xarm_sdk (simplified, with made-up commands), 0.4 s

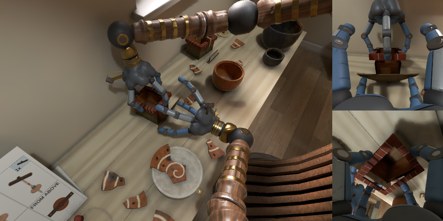R 758 -91 115, -26 7 -96, -27 -96 0, 110, tips 0 -63 178, 78 4 178, 0 67 179, -79 4 179. L 652 -65 134, 97 -26 0, -18 -69 71, 195, tips 0 110 179, 110 0 179, 0 -111 179, -110 0 179. Base. Camera 546 334 720, 17 -53 -83, -96 -29 -2
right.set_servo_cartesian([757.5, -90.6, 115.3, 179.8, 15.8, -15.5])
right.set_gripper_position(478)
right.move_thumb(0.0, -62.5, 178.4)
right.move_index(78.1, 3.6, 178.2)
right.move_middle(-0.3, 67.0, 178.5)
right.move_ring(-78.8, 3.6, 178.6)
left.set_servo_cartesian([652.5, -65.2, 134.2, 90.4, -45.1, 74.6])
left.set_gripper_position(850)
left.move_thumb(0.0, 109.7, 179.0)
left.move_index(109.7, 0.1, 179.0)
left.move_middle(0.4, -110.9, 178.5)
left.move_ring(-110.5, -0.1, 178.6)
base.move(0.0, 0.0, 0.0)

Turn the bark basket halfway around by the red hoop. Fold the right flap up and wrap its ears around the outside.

right.set_servo_cartesian([757.3, -90.5, 114.8, 179.9, 16.0, -15.5])
right.set_gripper_position(412)
right.move_thumb(0.0, -46.9, 175.6)
right.move_index(35.0, 12.5, 170.0)
right.move_middle(-0.7, 20.0, 164.4)
right.move_ring(-31.8, 12.7, 168.6)
left.set_servo_cartesian([659.7, -67.2, 134.5, 90.5, -45.1, 74.5])
left.set_gripper_position(778)
left.move_thumb(0.0, 97.9, 179.1)
left.move_index(98.0, 0.1, 179.1)
left.move_middle(0.0, -97.7, 178.8)
left.move_ring(-97.6, -0.2, 178.7)
base.move(-0.1, -0.1, 0.0)
